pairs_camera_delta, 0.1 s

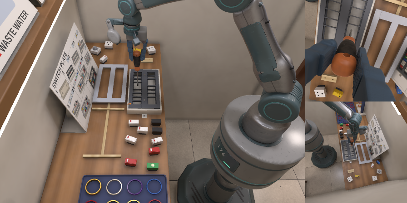R -87 -200 1022, -3 64 77, -100 -3 -2, 31. Base. Camera 1731, 4 -65 -76

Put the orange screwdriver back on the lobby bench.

position x=-1 y=+8 z=+4 rotation rx=-0.4 ry=-1.1 rz=-1.3 grip=-31 | base forward=+0 left=+0 turn_left=+0.0
